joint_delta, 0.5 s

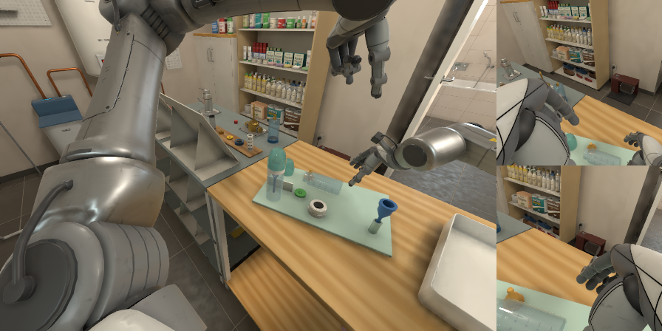R joints 88 31 -74 69 -102 46 -119, 722 129 117, -8 46 -88, 99 17 0, 91, tips 10 -2 133, 25 105 136, 6 105 135, -11 105 131. L joints 120 68 -73 126 89 -101 138, 566 153 414, 32 -28 -91, -65 -76 1, 50, tips 11 -5 134, 16 -96 135, 7 -47 80, -11 -43 71. Torso joints 625. Base. Camera 122 59 500, 61 53 -58, 66 -75 0

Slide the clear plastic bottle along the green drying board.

R584364441403447596534501t500500500i500500500m500500500r500500500 L501500500499500498499499t500501500i500500500m500500500r500500500 B500500500
